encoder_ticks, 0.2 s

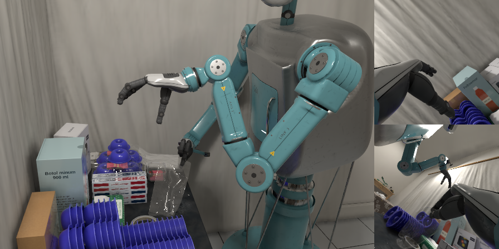R joints 14 37 -46 73 -7 66 32, 377 -117 136, 36 86 -37, 15 34 93, 0, tips 13 38 126, 17 51 125, 6 45 63. L joints 41 3 -34 134 -20 -96 26, 540 94 426, 53 0 -85, -85 0 -53, 96, tips 15 12 123, 21 -106 124, 4 -106 125. Torso joints 195. Camera 610 962 755, -20 -90 -39, -98 20 5
2206,2472,1527,2877,1965,2796,2411,0,13,38,126,17,51,125,6,45,63,2511,2083,1665,3574,1825,954,2344,96,15,12,123,21,-106,124,4,-106,125,195

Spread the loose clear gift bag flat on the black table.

2224,2474,1512,2827,1943,2791,2419,0,16,58,120,19,36,120,6,45,63,2511,2083,1664,3574,1825,954,2343,96,15,12,123,21,-106,124,4,-106,125,195
